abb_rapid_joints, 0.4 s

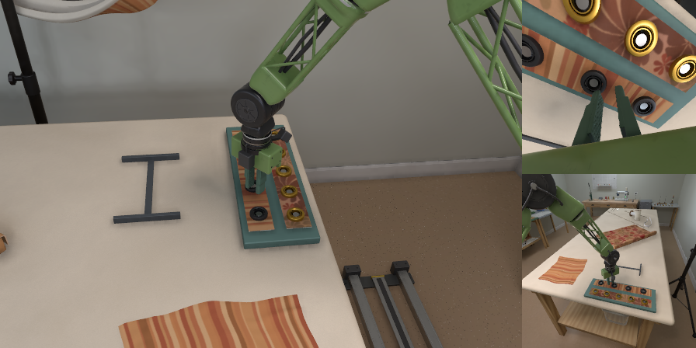R joints 3 39 109 0 33 99, 815 -38 39, 0 0 -100, -98 20 0, 22. Torso joints 665. Base. Camera 418 741 784, 34 -70 -62, -88 -47 4
MoveAbsJ [2.8,38.9,108.5,-0.1,32.7,98.7], vmax, fine, tool0;
g_MoveTo 21.6;
Set_torso [664.9];
Set_base [0.0,0.0,0.0];

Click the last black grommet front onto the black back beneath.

MoveAbsJ [-1.5,37.1,114.2,0.0,28.9,103.0], vmax, fine, tool0;
Set_base [-0.2,0.2,0.0];
